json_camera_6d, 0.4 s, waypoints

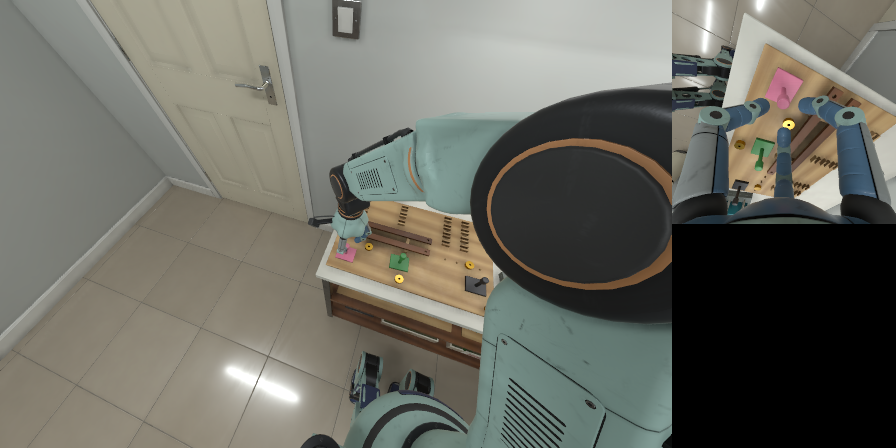R 34 48 650, 0 53 85, 38 -78 49, 39, tips 0 -27 146, 24 14 147, -24 14 147. Base. Head 19 58. Camera 1473, 0 -54 -84
{"arm": {"position": [0.034, 0.048, 0.650], "rotation": [-0.925, -0.321, 0.205, 0.380, -0.784, 0.491], "gripper": 0.039, "thumb": [0.000, -0.027, 0.146], "index": [0.024, 0.014, 0.147], "middle": [-0.024, 0.014, 0.147]}, "base": [0.000, 0.000, 0.000], "head": [0.337, 1.004]}

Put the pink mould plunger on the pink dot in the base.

{"arm": {"position": [0.035, 0.050, 0.656], "rotation": [-0.926, -0.323, 0.197, 0.378, -0.786, 0.490], "gripper": 0.039, "thumb": [0.000, -0.028, 0.146], "index": [0.024, 0.014, 0.147], "middle": [-0.024, 0.014, 0.146]}, "base": [0.000, 0.000, 0.000], "head": [0.337, 1.004]}
